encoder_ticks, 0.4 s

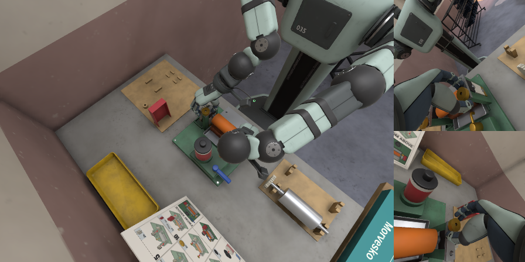R joints 129 -3 47 95 67 -5 35, 542 -81 149, 1 0 -100, 82 -57 1, 36, tips 12 15 104, 20 63 106, 5 63 105, -8 34 55. L joints 103 -1 26 34 -32 -108 -119, 539 91 146, 1 -1 -100, 98 21 1, 36, tips 13 -15 105, 20 -63 105, 5 -63 105, -8 -33 55. Torso joints 694. Base. Camera 779 164 715, -26 -34 -90, -72 69 -5
3520,2014,2586,3133,2806,1991,2441,36,12,15,104,20,63,106,5,63,105,-8,34,55,3221,2039,2348,2431,1683,820,690,36,13,-15,105,20,-63,105,5,-63,105,-8,-33,55,694,0,0,2048

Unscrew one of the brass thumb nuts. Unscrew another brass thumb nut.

3518,2011,2584,3128,2806,1987,2439,29,12,19,104,20,58,106,5,58,105,-8,34,55,3221,2037,2349,2429,1688,819,691,29,13,-20,105,20,-58,105,5,-59,105,-8,-33,55,694,0,0,2048
